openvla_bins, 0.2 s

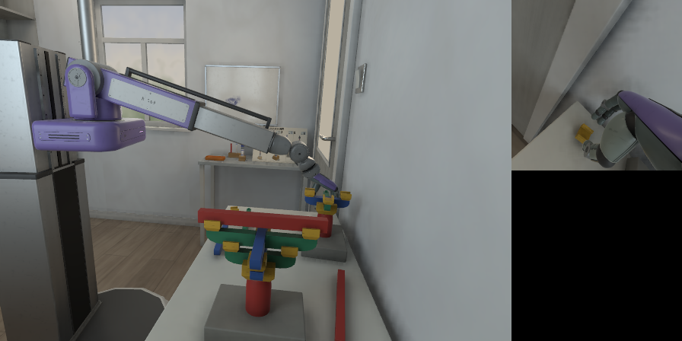R 249 130 1018, -4 97 22, 100 3 4, 38, tips 15 21 122, 24 74 122, 7 74 123, -9 32 78, -18 32 71. Base. Camera 1149, 4 -97 -23

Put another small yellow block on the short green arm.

128 128 128 128 129 128 105 128 128 128 128 128 128 128 128 128 128 128 128 128 128 128 128 128 128
